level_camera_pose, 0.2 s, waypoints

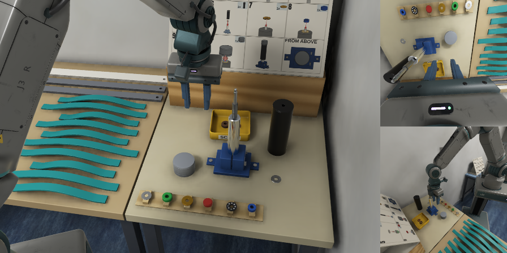R -12 569 692, 1 100 1, -98 1 18, 34. Base. Camera 762, -3 68 73, 100 5 0
R497642423501600501402501518034 B500500500

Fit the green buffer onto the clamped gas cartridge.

R491650412501600501402500518034
